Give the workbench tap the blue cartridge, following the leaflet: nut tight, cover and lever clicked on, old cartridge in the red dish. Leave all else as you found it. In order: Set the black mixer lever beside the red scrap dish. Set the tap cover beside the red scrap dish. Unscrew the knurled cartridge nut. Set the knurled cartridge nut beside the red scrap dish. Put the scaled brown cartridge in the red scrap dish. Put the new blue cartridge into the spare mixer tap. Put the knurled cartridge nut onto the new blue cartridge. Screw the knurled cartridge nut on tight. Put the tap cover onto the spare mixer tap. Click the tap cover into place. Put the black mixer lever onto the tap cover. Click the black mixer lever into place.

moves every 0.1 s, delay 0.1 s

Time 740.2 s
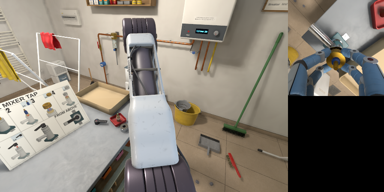C535 R481628449500600500402500481018t520484645i518518645m482517645r482482645e492520367

R500499500500555500500i500459474r500542473
R500499500500555500500
R500499500500554500500
R500499500500554500500
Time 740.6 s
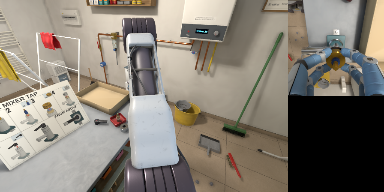C535 R481628449500600501420499560017t520484645i518517645m482517645r482483645e492520366

R500499500500555500500
R499499500500555500500
R499499500499555500500
R499499500500555500500
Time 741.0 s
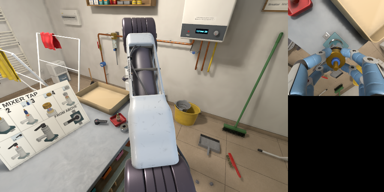C535 R481628449500600501489499599017t520485645i518517645m482517645r482483645e492520367

R499499500500555500500
R499499500500555500500t497527485i501459474m501460474r501542473
R499499500500555500500
R499499500500555500500i501459474m501460474r501542473
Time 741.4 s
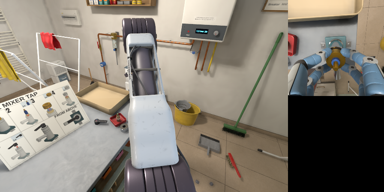C535 R481628449500600500567500575017t520485645i518517645m482517645r482483645e492520367

R499499500500555500500i501459474m501460474r501542473
R499499500500554499500i501459474m501460474r501542473
R499499500500554499500i502459474m502460474r502542473
R499499500500555500500i502459474m502460474r502542473
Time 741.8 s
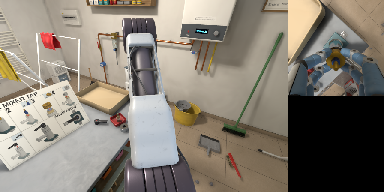C535 R481628448501600500600499502017t520485644i518518645m482517645r482483645e492520367

R499499501500555500500i502459474m502460474r502542473
R500499501500555499500i502459474m502460474r502542473
R500499500500552499500t497526485i502459474m502460474r502541473
R500499500500540500500i502459474m502460474r502542473
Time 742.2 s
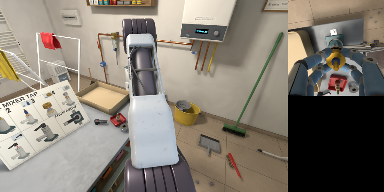C535 R481628449500600500569500427017t520485644i518518645m482517645r482483645e492520367

R500499500500526500500i502459474m502460474r502542473
R500499500500513499500i502459474m502460474r502542473
Ri502459474m502460474r502542473
Ri502459474m502460474r502542473
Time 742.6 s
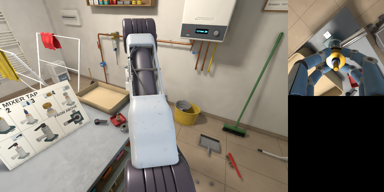C535 R481628448500600500541500409017t520485644i518518645m482517645r482483645e492520367

Ri502459474m502460474r502542473
Ri502459474m502460475r502542473
Ri503459474m503460474r502542473
R500498501i503459474m503460474r503542473
Ri503459474m503460474r503542473
Rt497526486i503459474m503460474r503542473
Ri503459474m503460474r503542473
Ri503459474m503460474r503542473
Ri503459474m503460474r503542473
Rt498514494i502477490m502477490r502524489
R500498500500499500500t500500499i500499500m500499500r500501500
R500498500500498500500t500499500i500501500m500501500r500499500
hold
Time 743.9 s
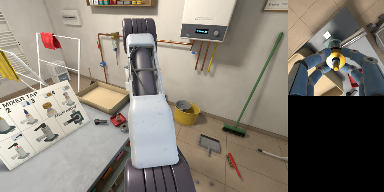C535 R481628448500600500542500409020t521483645i518519646m482519646r482481646e492520367

R500499501500498500500t499500499i500500499m500500499r500500499
Rt499500499
R500499500500495500500t499495500i500503500m500503500r500496500
R500499499500490500500t499491501i500506500m500506500r500493500
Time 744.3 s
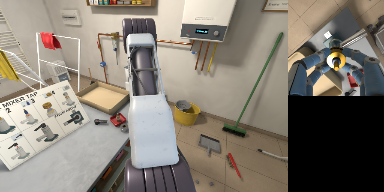C535 R481628449500600500545500410024t520482644i518522646m482521646r482479645e492520367

R500500499500477500500t499490502i500507501m500507501r500492501
R500501500500460500500t499495502i500504501r500496501
R500501500500449500500m500502501
R500500500500446500500
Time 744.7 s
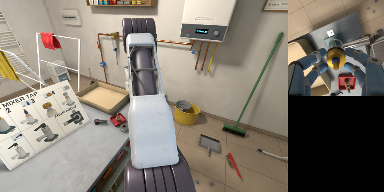C535 R481628449500600500579500439039t519472646i518528647m482528646r482472646e492520367

R500500500500446500500
R500500500500446501500
R500500500499445501500
R500500500500445500500
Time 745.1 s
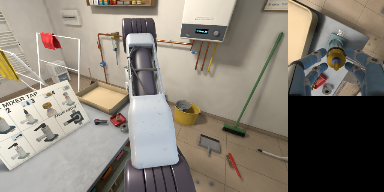C535 R481628449500600500599500517039t519473647i518528647m482528647r482473647e492520367

R500500500500445500500
R501500500500445501500
R500500500500446501500
R500500500500446500500
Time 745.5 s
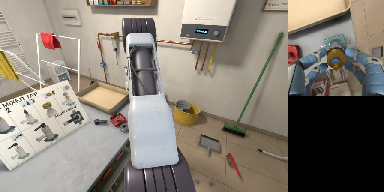C535 R481628449500600500562500579039t519473647i518528647m482527647r482473647e492520367

R500500500500445500500
R500500500500445501500
R500499500500446501500
R500500500500446500500
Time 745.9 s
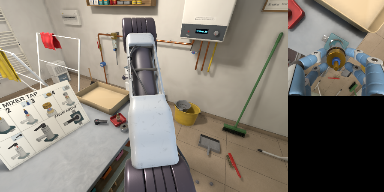C535 R481628449500600501474499597039t519473647i518528647m482527647r482473647e492519366

R500500500500445500500
R500500500500445500500
R500500500500445500500
R500500500499445500500
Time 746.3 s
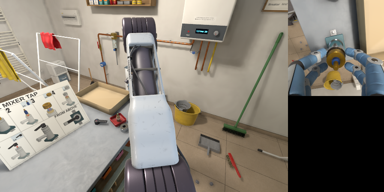C535 R481628449500600501416499555039t519473647i518528647m482527647r482473647e492519366

R500500500499446500500
R500500501500446501500
R500500500500445501500
R500500500500445500500
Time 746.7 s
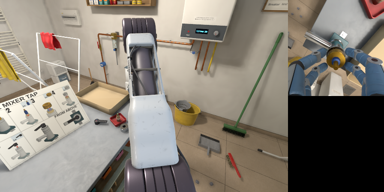C535 R481628449499600500406499465039t519473647i518528647m482527647r482473647e492520367

R500500500500445500500
R500500500500446501500
R500500500500454501500
R500500500500467500500
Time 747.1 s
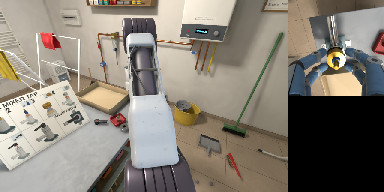C535 R481628449499600500453500412039t519473647i518528647m482527647r482473647e492520367

R500500500500481500500
R500500499500493500500
hold
hold
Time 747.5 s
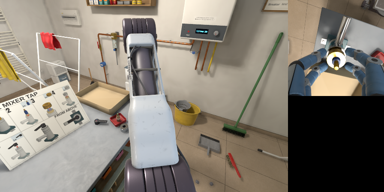C535 R481628449500600500484500401039t519473647i518528647m482527647r482473647e492520367

R500500500500500500500
Rt500504500i500496500m500496500r500503500
R500500500500501500500t500505500i500495500m500495500r500505500
R500500500500502500500t500505500i500495500m500495500r500505500
Rt500505500i500495500m500495500r500505500
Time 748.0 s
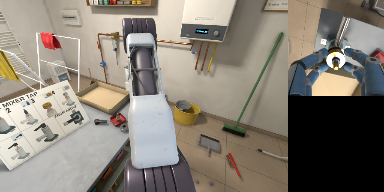C535 R481628448500600500483500402030t519477647i518524647m482523647r482476647e492520367

R500500500500502500500t500505500i500495500m500495500r500505500
Rt500505500i500495500m500495500r500505500
R500500500500504500500t500500499i500495500m500499500r500501500
R500500500500510500500t500508497i500490496m500489496r500510496
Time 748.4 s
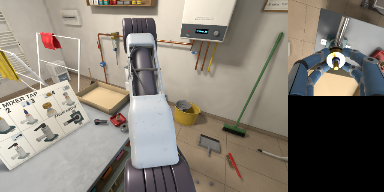C535 R481628449500600500479500402024t519480647i518520647m482521647r482480647e492520367

R500500500500524500500t500521491i500472487m500471486r500528487
R500500500500541499500t500532483i500459474m500457474r500542474
R500500500500553499500t499533481i500456471m500456471r500544471
R500499500500557500500t499531482m500457472r500543472
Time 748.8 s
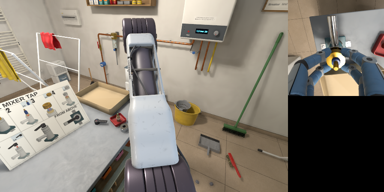C535 R481628449500600500430500428017t520484645i518517646m482517645r482483645e492520367

R500499500500557500500
R500499500500557499500t498530483
R500499500500548499500
R500499500500533500500
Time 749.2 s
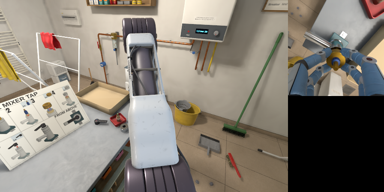C535 R481628449500600500400500501017t520484645i518517646m482517645r482483645e492520367

R500499500500524500500
R500499500500521500500
R500499500500520499500
R500499500499521499500
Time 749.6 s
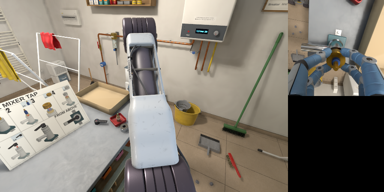C535 R481628449500600501406499535017t520484645i518517646m482517645r482483645e492520366

R500499500499521500500
R500499500500521500500
R500499500500521499500
R500498500500521499500
